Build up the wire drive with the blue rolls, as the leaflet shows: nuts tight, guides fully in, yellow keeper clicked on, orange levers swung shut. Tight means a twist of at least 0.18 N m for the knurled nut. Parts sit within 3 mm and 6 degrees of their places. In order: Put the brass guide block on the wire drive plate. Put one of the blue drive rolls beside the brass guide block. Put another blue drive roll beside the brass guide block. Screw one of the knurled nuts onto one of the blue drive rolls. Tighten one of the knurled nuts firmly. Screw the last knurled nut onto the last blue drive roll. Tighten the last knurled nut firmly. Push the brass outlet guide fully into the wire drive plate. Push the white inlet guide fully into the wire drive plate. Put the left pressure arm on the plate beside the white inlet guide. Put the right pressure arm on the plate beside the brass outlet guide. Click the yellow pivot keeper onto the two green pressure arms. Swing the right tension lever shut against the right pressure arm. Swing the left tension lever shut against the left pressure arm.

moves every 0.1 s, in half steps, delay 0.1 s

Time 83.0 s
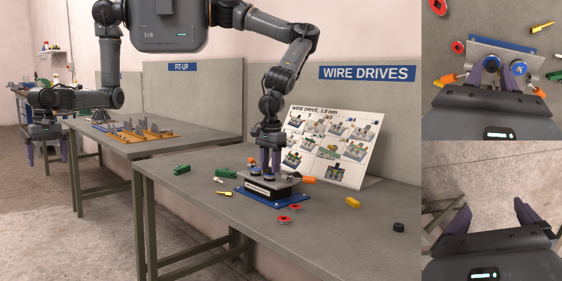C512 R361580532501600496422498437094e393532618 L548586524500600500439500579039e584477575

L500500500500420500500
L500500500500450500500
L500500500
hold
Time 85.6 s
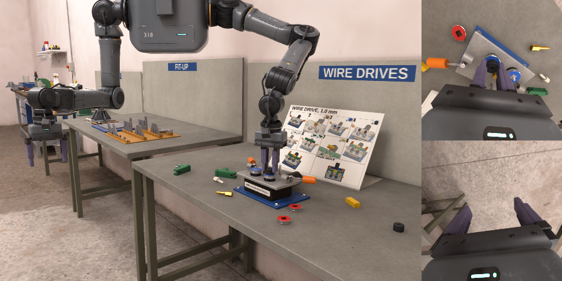C512 R361580532501600496422498437094e393532618 L548586524500600500415500553025e584479576

hold
hold
hold
L500500500500500500515
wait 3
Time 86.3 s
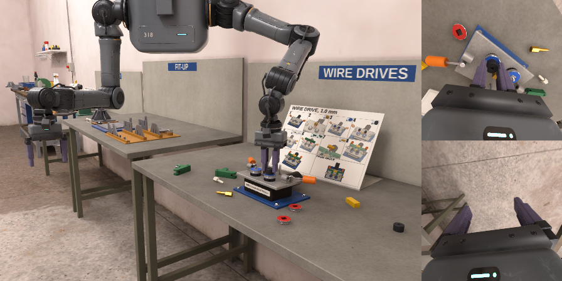C512 R361580532501600496422498437094e393532618 L548586524500600500413500549025e584479576

hold
hold
hold
hold
L500488500
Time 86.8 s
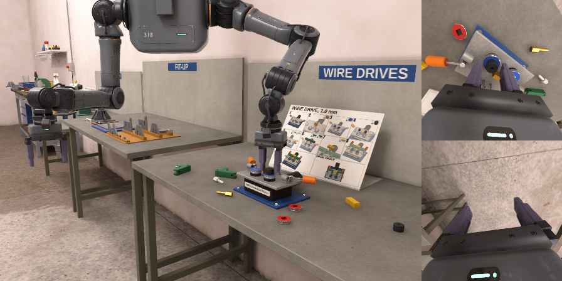C512 R361580532501600496422498437094e393532618 L548586524500600500413500549040e584479576

L500474500
L502458499
L501452502
L500458500
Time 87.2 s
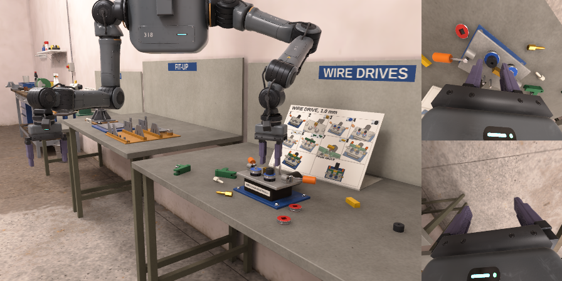C512 R361580532501600496422498437094e393532618 L548577525500600500413500549040e586475578

L500470500
L500484500
L500494500
hold
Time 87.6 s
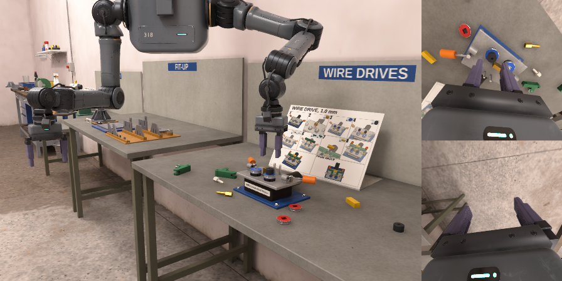C512 R361580532501600496422498437094e393532618 L548573524500600500413500549040e587473578

hold
B500501499
B498508493
B496521481
B493535468
